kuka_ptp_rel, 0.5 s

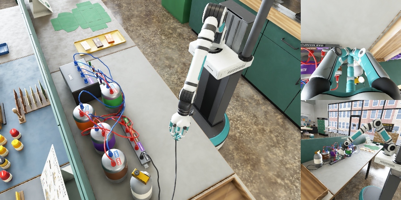R joints -38 37 97 1 22 -11, 583 413 186, 32 25 -91, 60 69 40, 9, tips 0 -13 148, 7 -2 145, 8 11 148, -7 8 147, -16 -4 148. Torso joints 747. Base. Camera 1008 910 1285, -30 -56 -78, -88 47 0

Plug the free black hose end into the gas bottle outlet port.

PTP_REL {A1 4.98, A2 9.14, A3 -2.34, A4 -0.40, A5 13.43, A6 -10.25}
GRIP(0.0)
